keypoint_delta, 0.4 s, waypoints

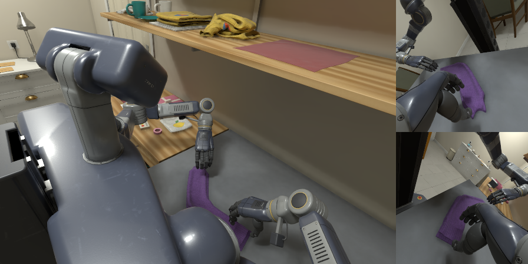R 166 628 385, -7 100 5, -80 -9 59, 52, tips 15 13 124, 21 80 126, 4 80 125, -13 81 122, -27 83 109. L 29 627 686, 0 100 -8, 5 8 100, 52, tips 15 -13 125, 21 -80 125, 4 -81 125, -13 -81 122, -28 -83 109. Base. Camera 1495, 2 57 82, 100 -4 0

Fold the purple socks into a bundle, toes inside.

R499556499501499500500500500t500500500i500499500m500501500r500499501l500499500 L499556500501500500501500500t500500500i500500500m500501500r500500499l500500500 B500500500
